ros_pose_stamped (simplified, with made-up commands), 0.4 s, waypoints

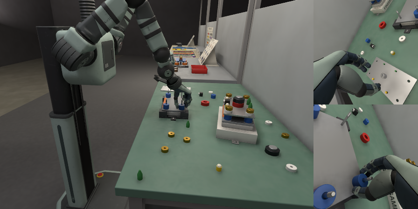R 473 -28 908, 0 0 -100, 82 57 0, 30, tips 12 17 104, 20 59 105, 4 60 105, -9 36 47. L 374 390 1015, 1 -1 -100, -94 34 -1, 38, tips 13 -14 105, 20 -64 106, 5 -65 105, -8 -34 55. Base. Camera 459 -885 1248, -11 92 -37, 99 12 1
right_pose: {position: {x: 0.4732, y: -0.0277, z: 0.9077}, orientation: {x: -0.464, y: -0.886, z: 0.000, w: 0.000}}
right_gripper: {position: 0.0296}
right_thumb: {thumb_x: 0.0124, thumb_y: 0.0174, thumb_z: 0.1044}
right_index: {index_x: 0.0200, index_y: 0.0593, index_z: 0.1054}
right_middle: {middle_x: 0.0044, middle_y: 0.0599, middle_z: 0.1051}
right_ring: {ring_x: -0.0085, ring_y: 0.0358, ring_z: 0.0470}
left_pose: {position: {x: 0.3738, y: 0.3902, z: 1.0145}, orientation: {x: -0.573, y: 0.820, z: -0.006, w: 0.000}}
left_gripper: {position: 0.0381}
left_thumb: {thumb_x: 0.0127, thumb_y: -0.0138, thumb_z: 0.1046}
left_index: {index_x: 0.0200, index_y: -0.0645, index_z: 0.1056}
left_middle: {middle_x: 0.0054, middle_y: -0.0646, middle_z: 0.1051}
left_ring: {ring_x: -0.0085, ring_y: -0.0337, ring_z: 0.0552}
base: {forward: 0.0000, left: 0.0000, turn_left: 0.000}

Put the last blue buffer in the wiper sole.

right_pose: {position: {x: 0.4732, y: -0.0277, z: 0.9157}, orientation: {x: -0.463, y: -0.886, z: -0.002, w: 0.001}}
right_gripper: {position: 0.0383}
right_thumb: {thumb_x: 0.0124, thumb_y: 0.0139, thumb_z: 0.1044}
right_index: {index_x: 0.0200, index_y: 0.0645, index_z: 0.1054}
right_middle: {middle_x: 0.0054, middle_y: 0.0649, middle_z: 0.1051}
right_ring: {ring_x: -0.0085, ring_y: 0.0341, ring_z: 0.0549}
left_pose: {position: {x: 0.3802, y: 0.3870, z: 1.0125}, orientation: {x: -0.573, y: 0.820, z: -0.005, w: 0.001}}
left_gripper: {position: 0.0386}
left_thumb: {thumb_x: 0.0126, thumb_y: -0.0128, thumb_z: 0.1046}
left_index: {index_x: 0.0200, index_y: -0.0645, index_z: 0.1055}
left_middle: {middle_x: 0.0054, middle_y: -0.0656, middle_z: 0.1051}
left_ring: {ring_x: -0.0085, ring_y: -0.0339, ring_z: 0.0548}
base: {forward: 0.0001, left: 0.0004, turn_left: 0.000}
